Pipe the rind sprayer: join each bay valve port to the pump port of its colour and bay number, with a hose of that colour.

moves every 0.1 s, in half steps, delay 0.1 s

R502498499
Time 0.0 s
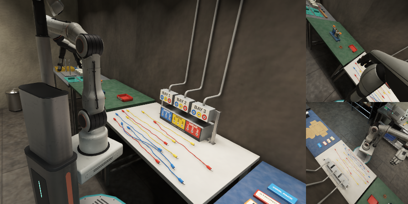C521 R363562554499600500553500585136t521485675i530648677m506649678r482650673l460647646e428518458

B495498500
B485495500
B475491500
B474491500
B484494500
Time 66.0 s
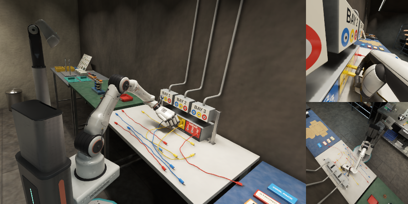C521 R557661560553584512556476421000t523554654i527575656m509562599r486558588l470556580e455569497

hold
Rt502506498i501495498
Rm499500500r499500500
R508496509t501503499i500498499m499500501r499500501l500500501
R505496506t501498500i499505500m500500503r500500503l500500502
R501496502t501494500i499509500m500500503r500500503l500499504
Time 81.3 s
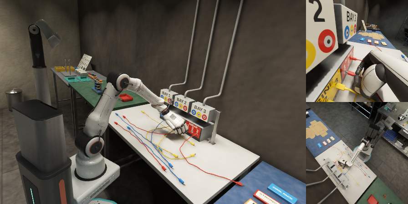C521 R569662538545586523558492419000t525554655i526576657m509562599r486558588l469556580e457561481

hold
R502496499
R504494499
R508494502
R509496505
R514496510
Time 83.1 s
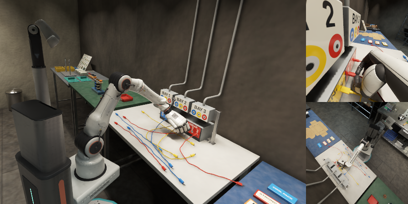C521 R572661540545586523557492418000t523554654i527576656m509562599r486558589l470556580e459563483

R498494499500498500500i499510501m500500503r500500503l500500503
R493484496499490502500t501493502i498509502m500500503r500500503l500500502
R485470496499482502500i499503500m500500503r500499502
R477456502499474502500t500496501i499499500m500500502
R472454511499468502500t500501500i500498500l500500501
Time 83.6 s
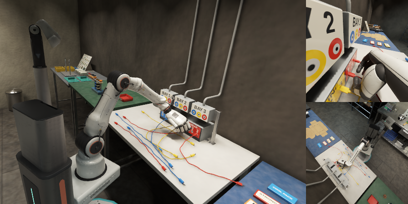C521 R570656541542586527565492424006t525547655i525587657m509562605r486557593l470556584e454558477

R468456524499464502500
R463460535501464504500
R455464541501464504500
R449468548499462502500
R442472550499462502500
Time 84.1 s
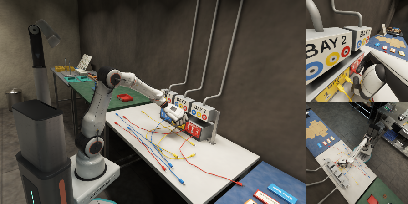C521 R559646550529587539586493450004t525548655i525586657m509561605r486557594l469556585e445553467

R439474553501462502500
R434478554501462504500
R430482555499462504500
R424486553499462504500
R422488554501460504500
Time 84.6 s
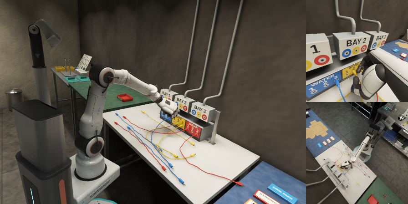C521 R541640565513588545598494483004t525548655i525586657m509561605r486557594l469556585e438551462

R421492556501460504500
R418496560501462504500
R416502561501462504500
R417506563501462504500
R422514569501462504500
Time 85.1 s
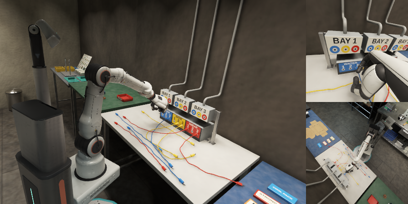C521 R518639582495589546598496519004t525548655i525586657m509561605r486557594l469556585e436550462

R424522574501462504500
R433530579501464504500
R444538579501466504500
R456546581501468504500
R468550580503472505500
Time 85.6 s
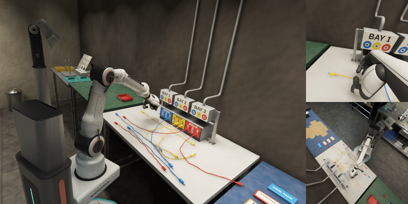C521 R499647603479589540587499550004t525548655i525586657m509561605r486557594l469556585e442554475

R481554580503476503500
R491556574503478503500
R499550560503480503500
R504540543503482503500
R503526526501486502500
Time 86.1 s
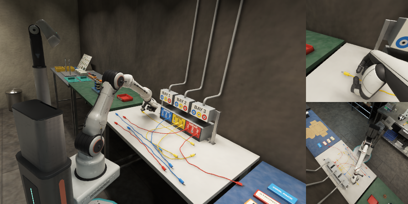C521 R496661622469589534573500568004t525548655i525586657m509561605r486557594l469556585e451565492

R500518513501490502500
R499508504502494501500
R500502500502498501500
hold
hold
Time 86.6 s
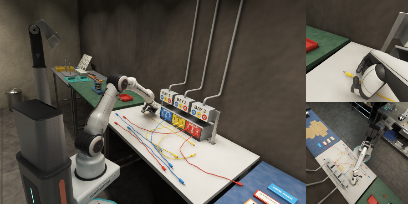C521 R496664624466588532568500573004t525548655i525586657m509561605r486557594l469556585e453567495

hold
hold
R494512507
R488524513500502500500
R486532511
R493526504t500502500i501497500
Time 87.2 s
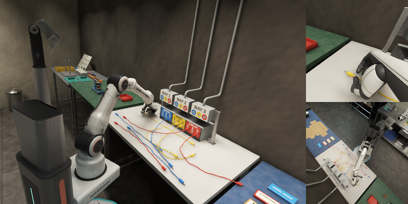C521 R494669627466588532569501572004t525548655i525586657m509561605r486557594l469556585e453569497

R498520501t500504500i501494500
R498514499t500504500
R499508498t499504500i500495500
R499508498t499503500i500495500
Rt499503500i500495500
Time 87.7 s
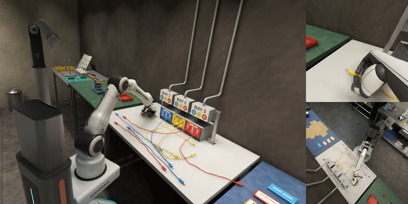C521 R494672627466588532569500572000t525553654i526578657m509561605r486557594l469556585e454570498

Rt499503500i500495500
Rt499504500i500501500
Rt499500500i500499500
R499498498t500503498i501496498m500500499r500500499l501500498
R499484498m500500497r500501497l501500497
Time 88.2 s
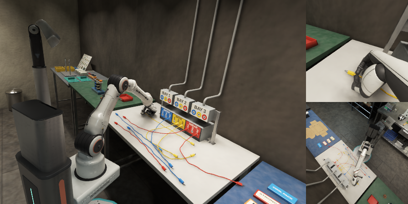C521 R494671627466588532569500572000t525554654i526577657m509561605r486557593l470556584e453570498

R496466501m500500496r500501496l501500496
R494452505m500500496r500501496
R491452510m500500496r500501496l500501497
R488458511m500500496r500501496l500501497
R491474508m500501496l500501497
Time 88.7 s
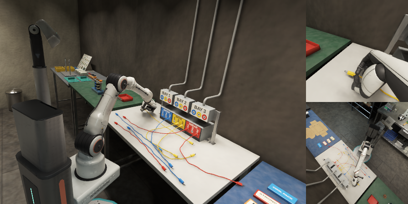C521 R492661629466588532569500572000t525554654i527576657m509562598r486558587l470557579e451568496

Rr499501498
Rr499501498
Rm500500499
R499494498
R499472498502502499500m500500501r500500501
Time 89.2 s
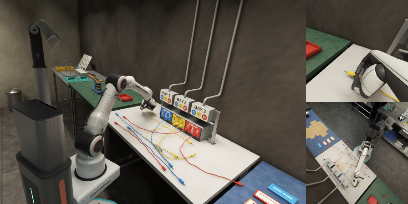C521 R491660630466588532569500572000t525554654i527576657m509563595r486559584l469557577e451567496

R497448497505504497500m500500502r500499502l501500501
R493422496507506498500m500500503l501499502
R487408496507506498500r500500502
R482398497507506496500
R478394496507506496500m500500501r500500501l500500501
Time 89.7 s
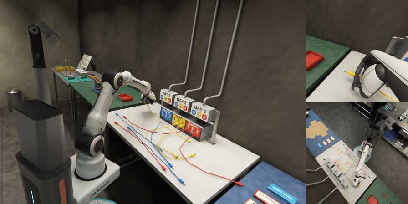C521 R489639630470587539573494568000t525554654i527576657m509562598r486558587l470556579e446561488

R477394493509508496500r500500501
R479394494509508496500m500500502l501500501
R477394493509508496500r500500501
R478394496509508496500l501500501
R481394494510508495500
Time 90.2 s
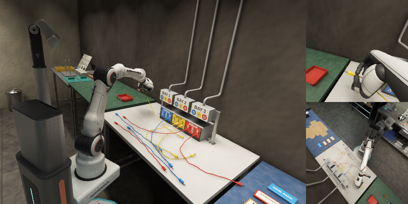C521 R483611629477584549578486561000t525554654i527576657m509562600r486558589l470556580e439555478

R482394497512508495500
R486392498512508495500r500499501
R487392500512510495500
R491392502512510495500
R494394505514510494500
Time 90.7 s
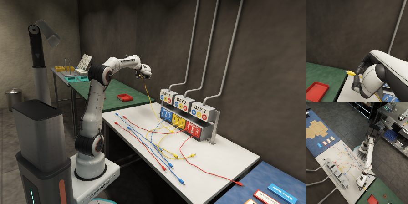C521 R480581630485579560582476552000t525554654i527576657m509562600r486557590l470556581e435553473

R498394506514512494500
R500394506514512494500
R502392509516512494500
R504394509516512494500
R504394509517512492500
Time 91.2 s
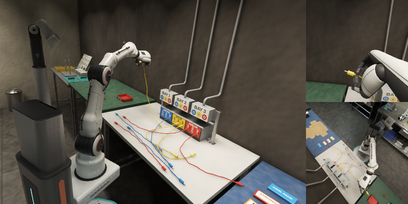C521 R480552633497570571585465539000t525554654i527576657m509562600r486557590l470556581e434554476

R504394507517514492500
R506398502517514492500
R506398495519514493500
R506412487516512494500
R503432482514512496500
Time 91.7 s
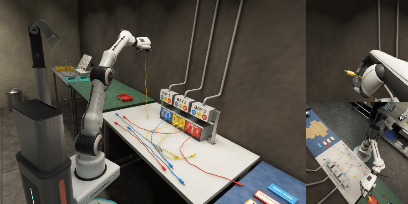C521 R482525633510559580587455522000t525554654i527576657m509562600r486557590l470556581e434557484

R502482471506514500500
R501532461500518506500
R502564451497522510500
R502578444494526513500
R501586438494526515500
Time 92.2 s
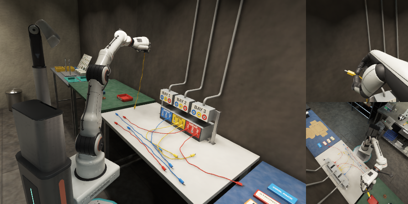C521 R483533623521559578592461505000t525554654i527576657m509562600r486557590l470556581e430553474

R500588435492526514500
R502586434492524512500
R504586435492524512500
R506586435492522512500
R507584433492522514500
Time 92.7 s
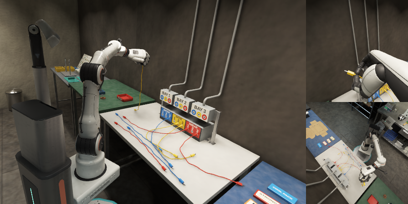C521 R484556606530564570595471486000t525554654i527576657m509562600r486557590l470556581e428550462

R510584430492522514500
R514584431492520512500
R518584430492520512500
R521582429492522512500
R524578432492520512500
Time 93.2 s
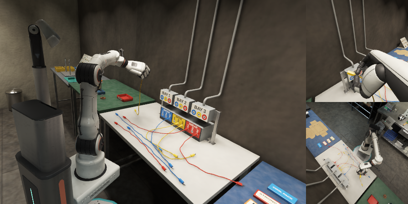C521 R488578588535570562593481469000t525554654i527576657m509562600r486557590l470556581e427549452

R530580434492520512500
R536578433493520510500
R539578436493520510500
R544578440493520510500
R549576446493520510500
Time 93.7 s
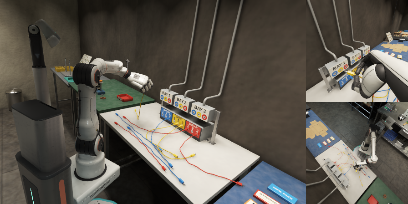C521 R498600571538577552588488453000t525554654i527576657m509562600r486557590l470556581e427549448

R553574453495520511500
R558576458495520511500
R563576464495520511500
R565576471495518509500
R566576480495518509500
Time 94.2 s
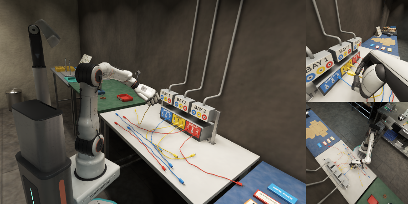C521 R514621560538582542579494439000t525554654i527576657m509562600r486557590l470556581e429549455

R568578488495518509500
R568578497495518509500
R566578502496518507500
R564580510496518507500
R560580517496516507500
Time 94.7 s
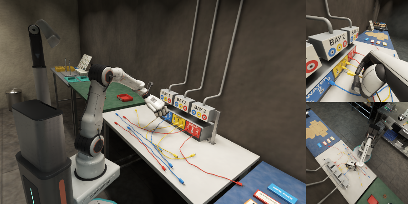C521 R533644559537587532568498427000t525554654i527576657m509562600r486557590l470556581e440554474

R551572519496512505500
R543564519499510504500
R530550517499508504500
R519538514499506502500
R508518507500504500500
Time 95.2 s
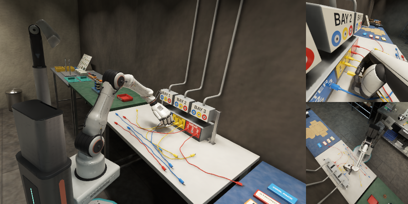C521 R543661564535590527561500421000t525554654i527576657m509562600r486557590l470556581e450563489

hold
R500496500
Rr500501499
Rm500500499l500500499
R504500501
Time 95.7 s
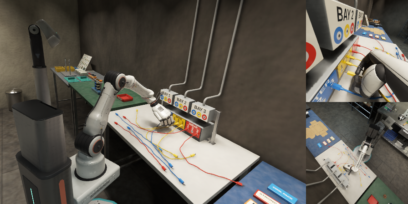C521 R544661564536590526560500420000t525554654i527576657m509562600r486558589l470556580e451563490

R508500507r500500499
R512498508
R510496507
R507498504
hold
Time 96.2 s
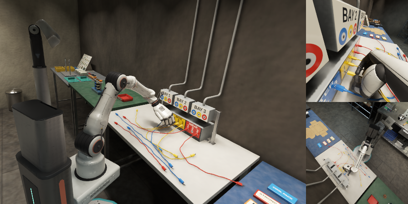C521 R546661566535590526560500420000t525554654i527576657m509562599r486558588l469556580e452565492

hold
hold
R503496503
R508496509
R513496512t500503499
R517496513
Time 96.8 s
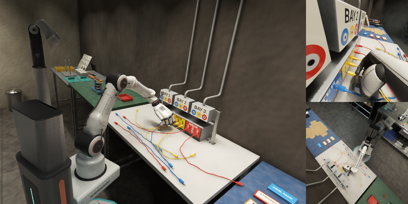C521 R547661568536590526560500420000t524554654i527576656m509562599r486558588l469556580e453566493

R520496516
R522496517m500500501
R520494516r500500501l501500501
hold
R513496512
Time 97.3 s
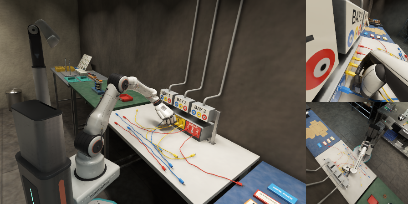C521 R549661569536590526560500420000t524555654i526576656m509562600r486558589l470556581e455568494

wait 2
R508496507t501500500i500499500m499500502r500500501l500500501
R503496503t501496500i500505500m499500503r500500503l500500502
R502496501t501494501i499508501m500499504l500500503
R499494498500498500500t500494501i499508501m500500503r499500503
R495486494500492500500i499508502m500500502r500499502l500499502
